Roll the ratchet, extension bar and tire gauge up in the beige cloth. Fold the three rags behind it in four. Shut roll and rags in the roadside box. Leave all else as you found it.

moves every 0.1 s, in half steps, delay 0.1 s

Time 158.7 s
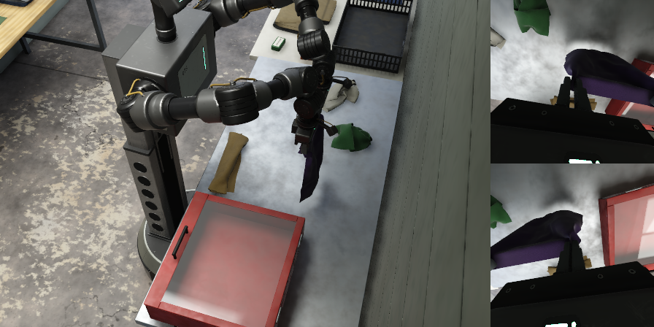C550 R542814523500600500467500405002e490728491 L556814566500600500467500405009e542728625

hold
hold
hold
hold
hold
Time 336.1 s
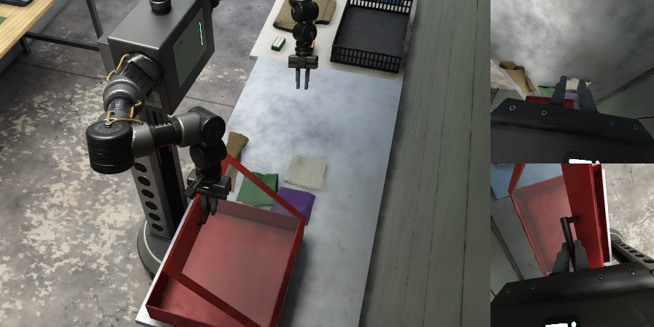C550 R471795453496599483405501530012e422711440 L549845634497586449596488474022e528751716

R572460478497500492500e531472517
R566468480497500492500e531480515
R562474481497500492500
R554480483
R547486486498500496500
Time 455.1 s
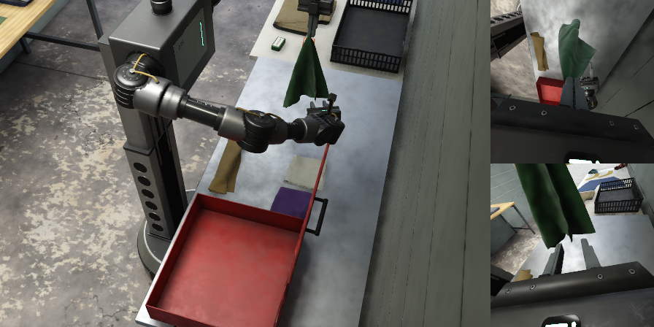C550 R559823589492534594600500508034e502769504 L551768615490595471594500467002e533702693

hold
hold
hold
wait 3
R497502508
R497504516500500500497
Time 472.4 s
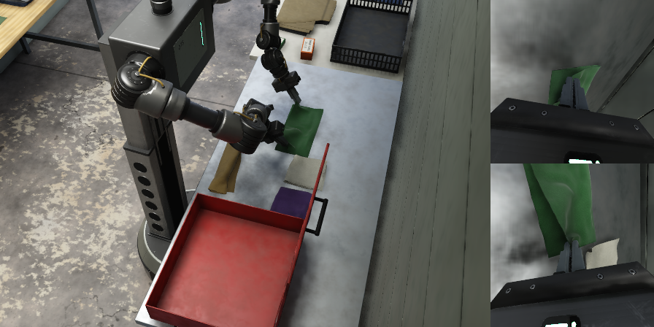C550 R532878589562578506577440477002e495792524 L549878649551579467577440477002e520776716

R482510504496510496500 L494510501498508496500
R484512505496508496500 L494510503498504496500
R486512503496504496500 L490512503499502494500
R492510501496502496500 L492510501499500494500
R496508500498502496510 L494508499498500496510
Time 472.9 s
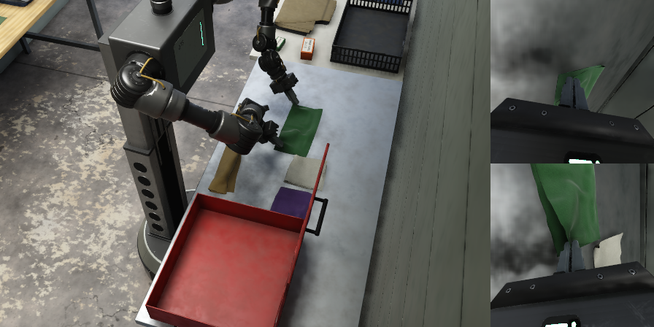C550 R528881590565576500573437475002e492798528 L547881649553576463573437475002e519779716

R496504500500502498507 L496502500500500498507
R496500500500500500512 L496500502500500500509
R496498500 L496498502500500500500
R496498500 L496498504
R492498499 L496498504
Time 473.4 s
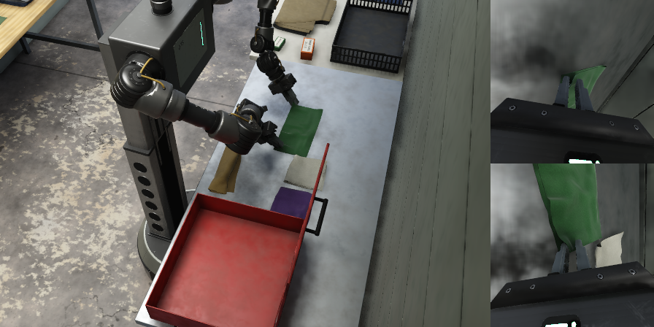C550 R527882590566575499572436475014e491799529 L546882650554575463572436475014e518781716

R490498499 L493498507
R486496497 L489496511
R480492494 L487492515
R475490490500500502503 L486488521500500502503
R473486486502500504504 L486486527502500504505
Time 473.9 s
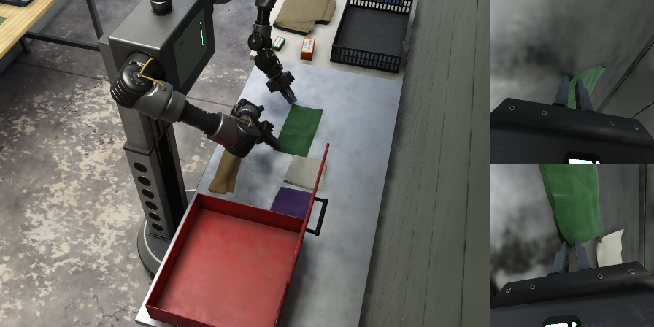C550 R523880590566575499572436475014e490800527 L544880653554575463573436475014e516779718

R472480481501500506500 L487478531501500506500
R474470482503500508504 L491470531503500508503
R477458482505500512500 L496458528505500512500
R481448484505500514504e422578473 L498450524505500514504
R489452487505500512500e400590501 L499450516505500514500
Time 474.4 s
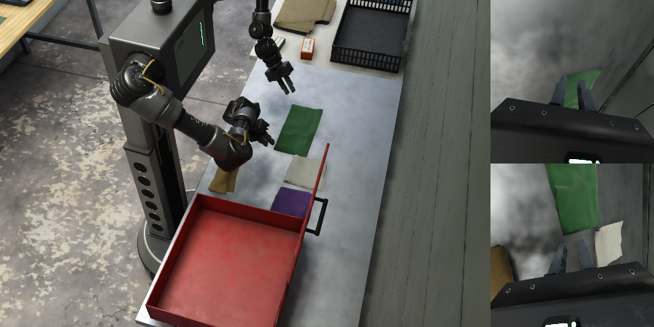C550 R516872585559580502578443473026e484808518 L541873660548581465577443473026e512769725

R497458494503500510500e384594538 L501458510503500512500
R499470492501502508500e389580554 L501468506503500510500
R499486492 L502484504
hold
hold
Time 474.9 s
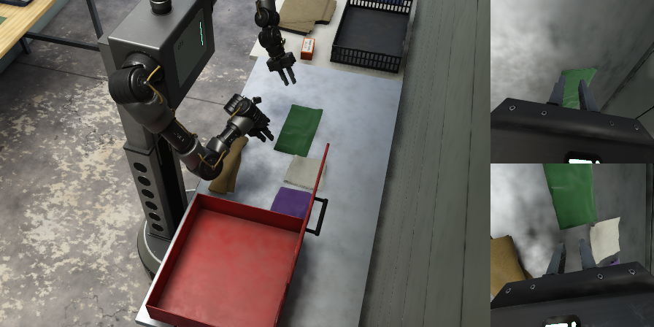C550 R515864583553585504582450471026e459828524 L541864663541585467582450472026e508759730

hold
hold
hold
R498500502
R498500502
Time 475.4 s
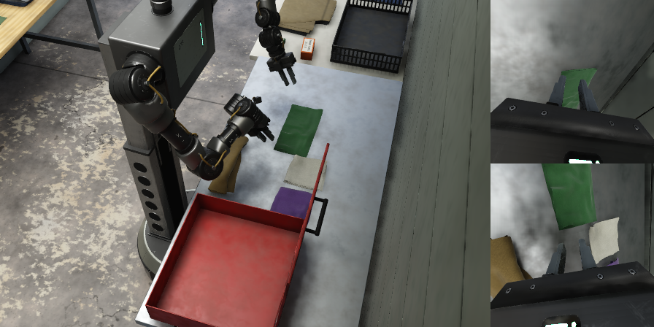C550 R515864583553584503581450471026e459828524 L541864663541585467582450472026e508759730

hold
hold
hold
R502496496502502500500 L499496494504506500500
R509490493504504498504 L499494488508514501504
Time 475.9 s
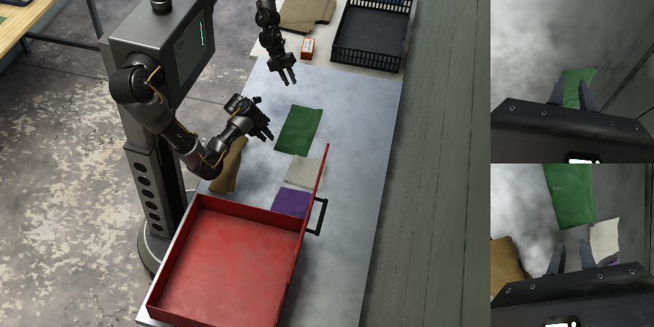C550 R515864583553585503581450471026e459828525 L541865663541585467582450471026e508759730

R513486487505506494500 L502490480514522501500
R516484483505506494506e505496470 L500490474518526502500
R514482481507508495500 L501492470518526502500
R512482481507508495500 L501494470518526502504
R514480481507508493500 L503496470518528500500
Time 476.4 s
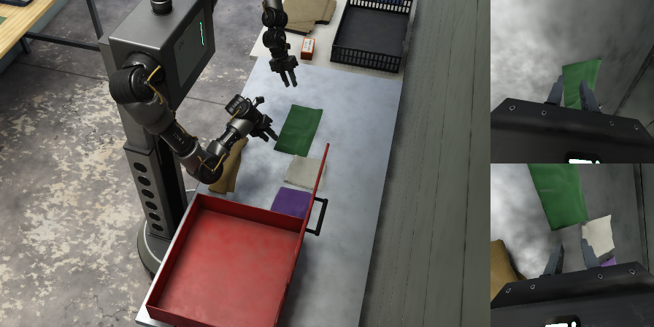C550 R518860580557582504578448464033e459828520 L541862656534590471574456449034e513759727

R514482479505506494504e505494466 L503498468518528502500
R512482479505506494500e499496470 L505498466518528502500
R510482479507506495500e498498472 L505498462518528502504
R510480479507506495500e502496474 L505500464518528502500
R510482479505506494505e500496478 L503500466516528503500
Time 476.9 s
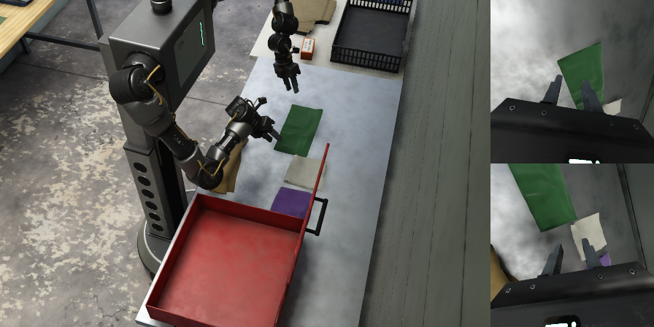C550 R522856575561579505572446457037e459826513 L542862648527594479558467425038e524761718

R510482479505506494500 L503502466514530503500
R510482479504506496500 L505506464512530503504
R508484477504506496500 L505508460512530505500
R506484478502504496503 L504508458512530505500
R506482476502504496500 L508508457512530505500
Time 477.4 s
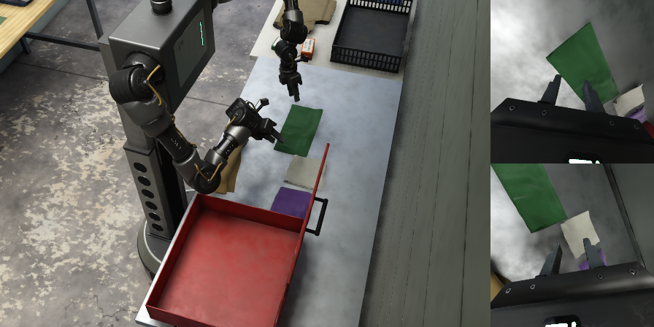C550 R524851569565576504568445451045e458826509 L543863638518597484535478409042e536762704

R506484476502504498500 L508510457512530505505
R504484476502504498500 L506510456512530505500
R504484476502504496504e483504488 L506512458512530503500
R504484476504504496500e485502485 L507512462510532503500
R504486474e482506494 L505512466510530505504
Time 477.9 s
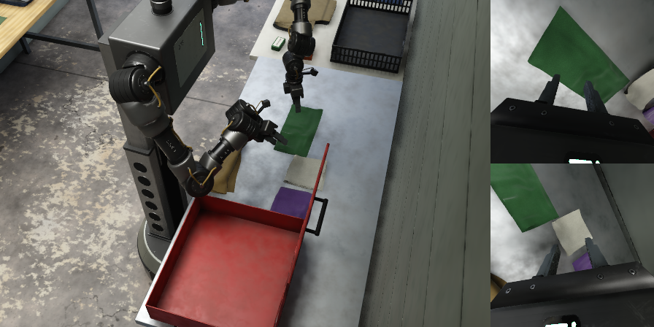C550 R525847563567574504565445448049e452829508 L545866627511599490509489401047e546763687

R504486476502504498500e478510504 L505512468512530505500
R502484478502504496503e477510506 L504512474512530503500
R502484476502504496500e477512508 L504516476510530505500
R502486476e477510510 L504524476508528505503
R502486476502504498500e479510512 L504536474506524505500
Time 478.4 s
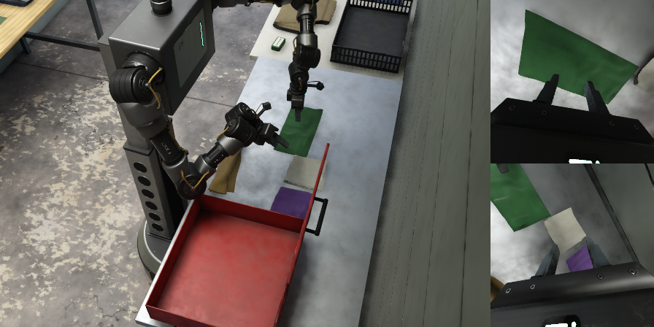C550 R526843556568573504562445444052e447832509 L547870619505600497482498402054e550764672

R502486478e479508512 L504544476503520506500
R502490482502502498500e483508513 L501538484503516506500
R501492490502502498503 L501526492502510504500
R500496496 L500514498
L500504500
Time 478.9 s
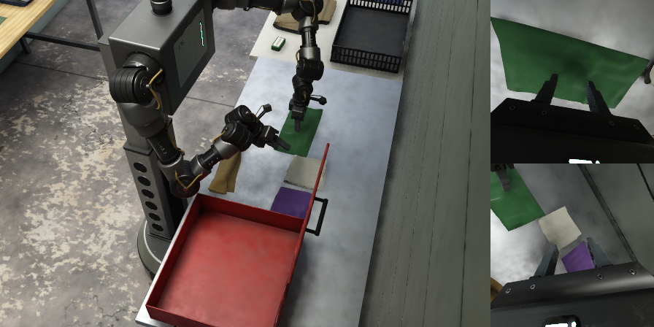C550 R527841552569572504560445442055e442834513 L547879615500600500468500405054e551770662

hold
hold
L500500500
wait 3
R502498502
R504494504504500498500 L500500500500502500500
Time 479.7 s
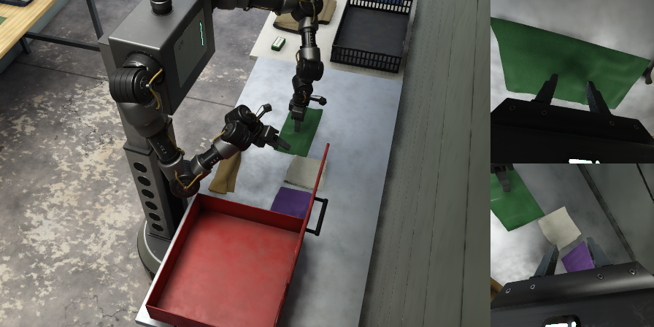C550 R527841552569572504560445442055e442834513 L547879615500600500468500405054e551770662

R507490509508500497500
R511488513510500495500
R513486517514502495500
R515484517516502497500
R512486519520502498500e538474461
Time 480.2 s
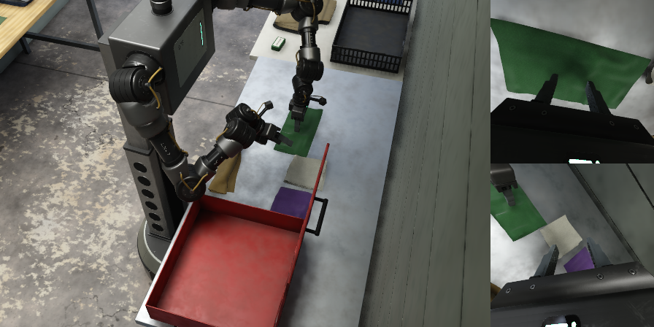C550 R529838555572569509557449436055e447831506 L547879615500600500467500406054e551770662

R508486519522502500500e554458434
R509490511522504502500e552448428
R505496507524506506500e546448436
R500502498525508510500e548440432
R497508488525510514500e547430428
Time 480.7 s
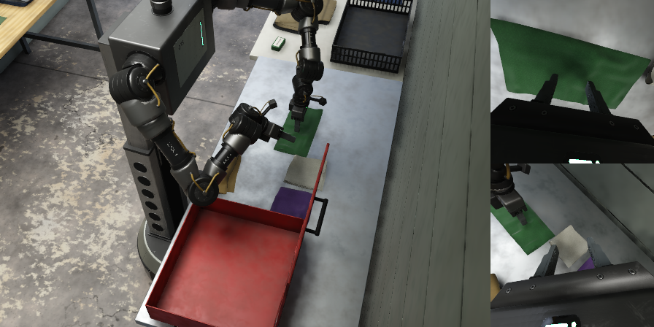C550 R532835558572567520555464425055e458821493 L547879615500600500467500406054e551770662

R494514475524514520500e543422425
R492518459524520524500e539412425
R489522443524526528500e533406425
R485524424521534532500e529400426
R482522410519540534500e522394434
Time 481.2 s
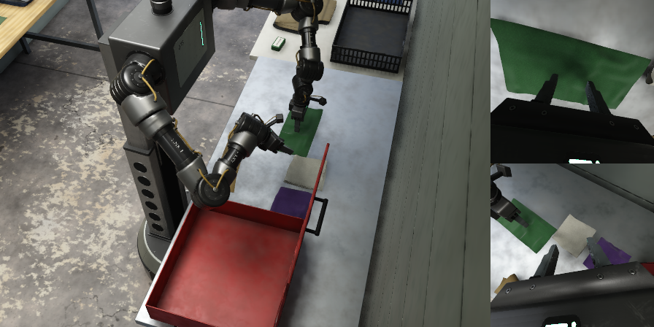C550 R529840548562575523544492410055e468800474 L547879615500600500467500406054e551770662

R479518396517548534500e512392435
R476514383517556534500e500392436
R473508375517562534500e491390441
R468500367515568533500e485390446
R462494366513572529500e476396452
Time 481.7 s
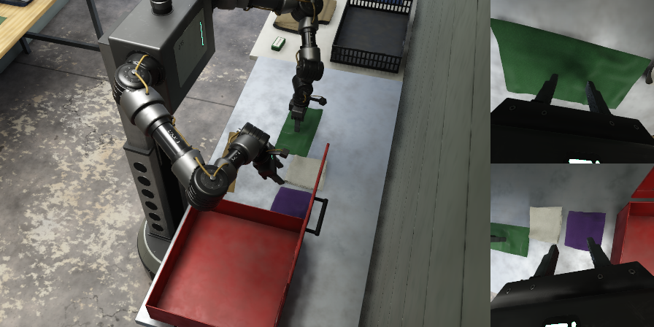C550 R523843519545588511495515401055e469772456 L547879615500600500467500406054e551770662

R457488372514574525500e466406457
R453482377514576523500e459412462
R450478385512576521500e459416466
R447476395512576519500e458424472
R448476407513574515500e458434478
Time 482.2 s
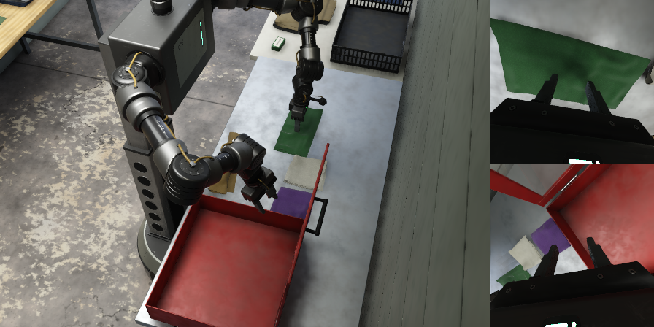C550 R511839486528596497431518430055e459748445 L547879615500600500467500406054e551770662

R449476417511572513500e457444482
R450478429511566513500e455450484
R453480442509560511500e459458488 Le502494496
R456482452509554509500e463464491
R463484463507546507500e467474491
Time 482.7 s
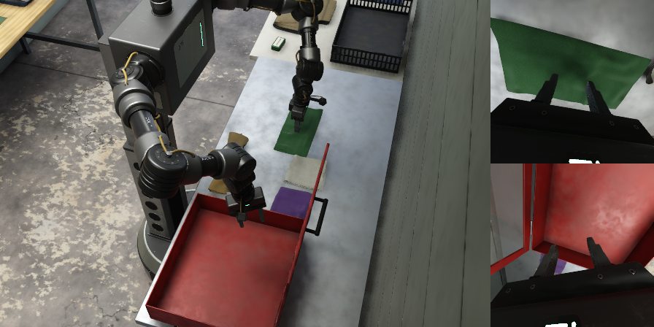C550 R497833467515599495402514485055e446734440 L547879615500600500467500406054e551770662

R468488471508538505500e474480496
R476490480506530505500e478482496
R483494486504520502500e482488496
R489496493502512502500
hold
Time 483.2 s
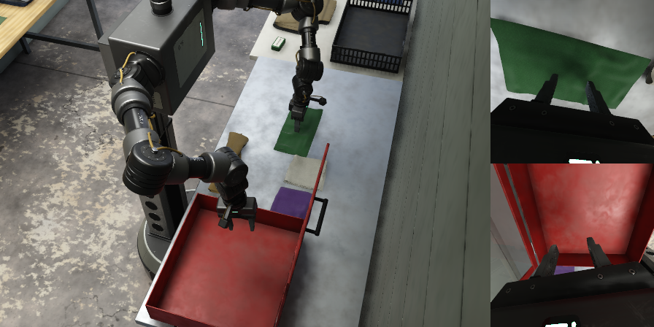C550 R490831461511599497402511514055e439728438 L547879615500600500467500406054e551770662

hold
R500500500
hold
R500500500
L500506500
L500512500
L498520500
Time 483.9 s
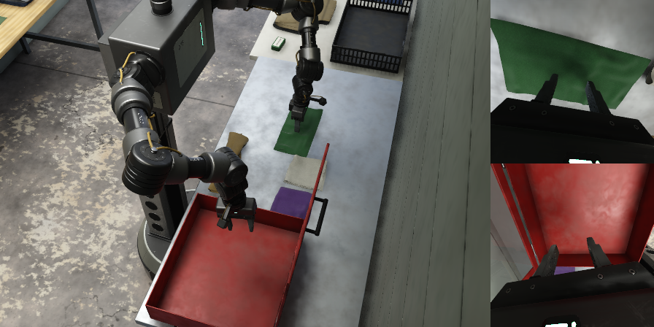C550 R490831461510599497402510515055e439728438 L547880615500600500467500406054e551770662

L500526498
L498524500
L500518500
hold
L500504500
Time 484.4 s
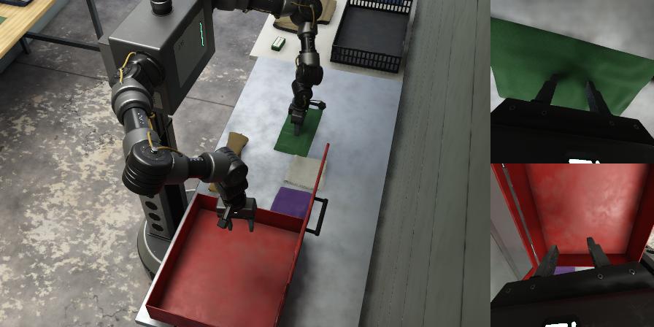C550 R490831461510599497402510515055e439728438 L547885615500600500467500406054e550774660

hold
L500504500500500500495
hold
hold
hold
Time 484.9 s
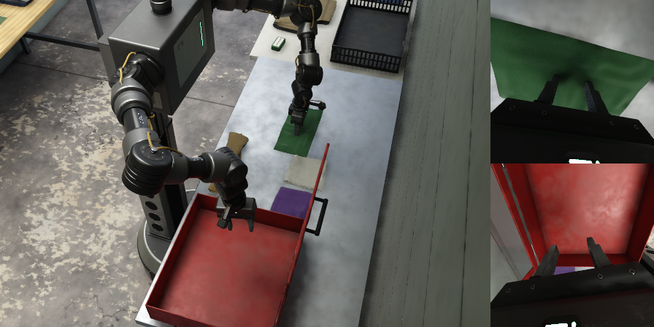C550 R490831461510599497402510515055e439728438 L547885615500600500467500406049e550774660

L500504500500500500494
hold
hold
hold
L500504502500498500495
hold
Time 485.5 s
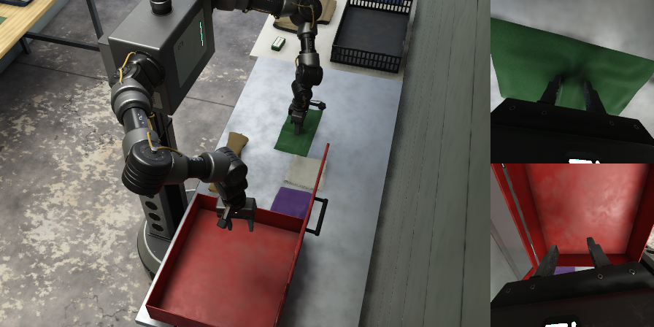C550 R490831461510599497402510515055e439728438 L547885615500600500467500406038e550774660

L500504502500500500500
hold
L500504502500500500494
hold
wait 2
L500504502500500500495
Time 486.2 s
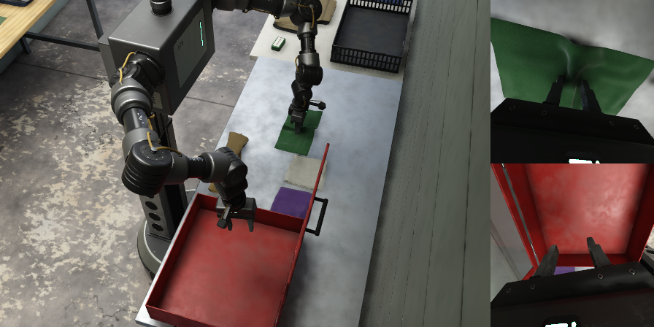C550 R490831461510599497402510515055e439728438 L547885615500600500467500406032e550774660

hold
hold
hold
L500504500500500500494
hold
hold
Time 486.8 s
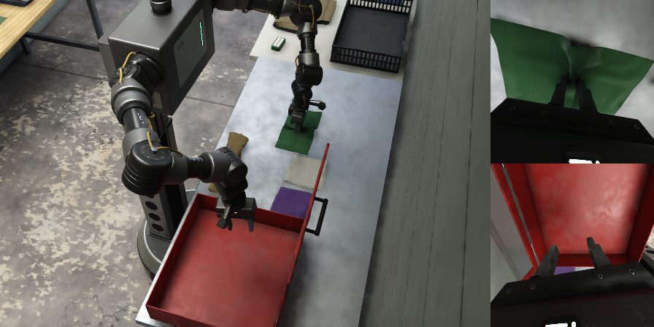C550 R490831461510599497402510515055e439728438 L547885615500600500467500406021e550774660

hold
L500504502500500500495
hold
L500504502500500500497
hold
hold
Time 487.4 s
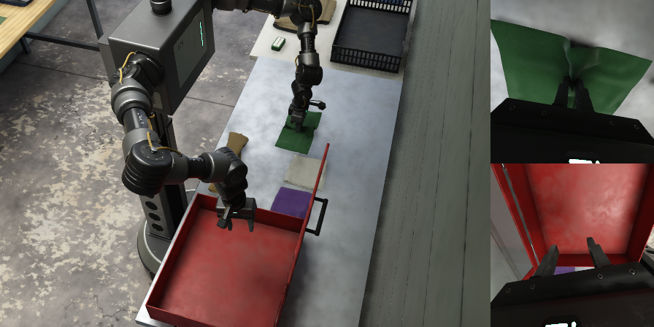C550 R490831461510599497402510515055e439728438 L547885615500600500467500406014e550774660

hold
L500504502500500500497
hold
L500504500500500500497
hold
L500504502500500502503
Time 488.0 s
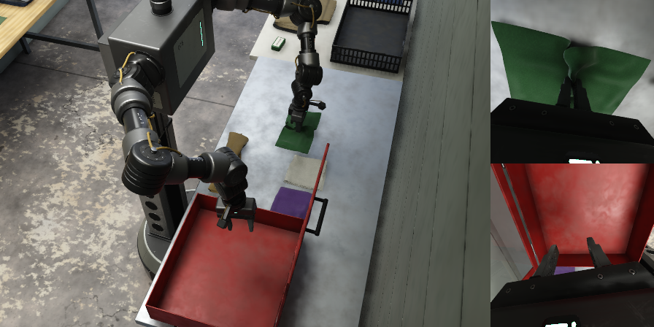C550 R490831461510599497402510515055e439728438 L547885615501600500467500406008e550774660

hold
hold
L498504500500500500497
hold
hold
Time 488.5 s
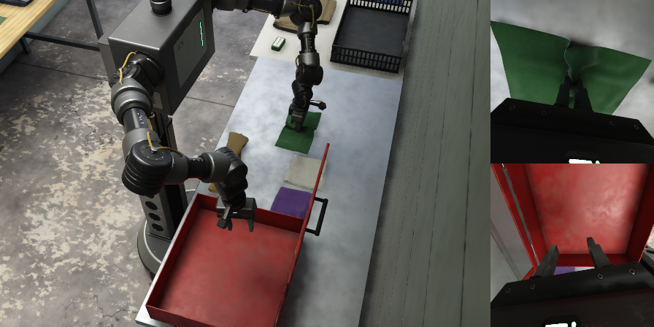C550 R490831461510599497402510515055e439728438 L547885615500600499467499406011e550774660

L500504502500500500503
L500504502500500500497
L500504502500498500497
hold
hold
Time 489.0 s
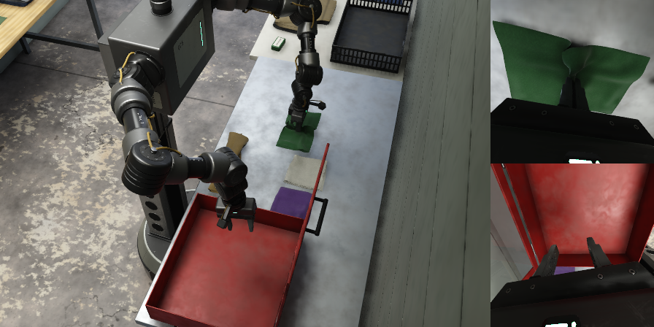C550 R490831461510599497402510515055e439728438 L547885615500600499467499405003e550774661

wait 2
L500490502502500500504
L498474502
L498454498
L498442498
L495436493498500502500
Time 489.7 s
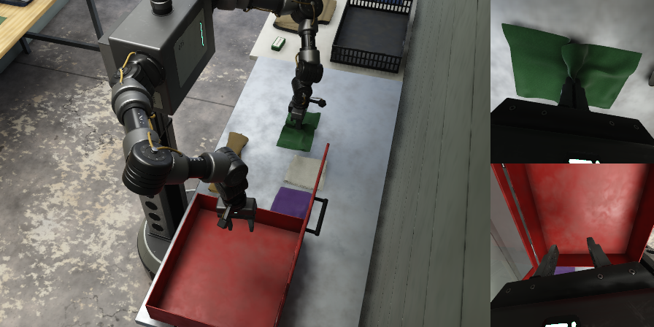C550 R490831461510599497402510515055e439728438 L547880615500600500468500405003e551770661

L491436489
L489438483498500502500e510454499
L486440481498500502500
L482442474498500502500
L481446470496500502500
